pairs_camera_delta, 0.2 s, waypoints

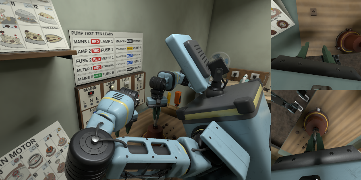R 121 160 884, -1 94 33, -98 6 -18, 8. L -62 204 719, -15 84 52, 84 -17 51, 46. Base. Camera 651, 1 -94 -33

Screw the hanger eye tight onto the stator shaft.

R: position x=+0 y=-1 z=+0 rotation rx=+0.2 ry=+25.7 rz=+9.0 grip=-8 | L: position x=+0 y=+0 z=+0 | base forward=+0 left=+0 turn_left=+0.0
